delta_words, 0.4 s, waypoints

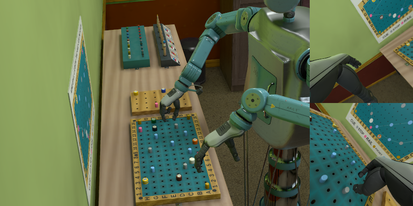R -8 1114 1754, -6 100 -2, -93 -6 -36, 14, tips 15 26 124, 15 67 126, 7 43 74. L 127 861 1105, 0 100 0, 97 0 25, 96, tips 15 12 123, 21 -106 124, 4 -106 125. Base. Camera 1189, -3 51 86, 100 6 0

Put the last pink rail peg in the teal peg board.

R left 48 down 3 away 156 cw 1 close 1t500501500i500500500m499500500 L right 0 B500500500
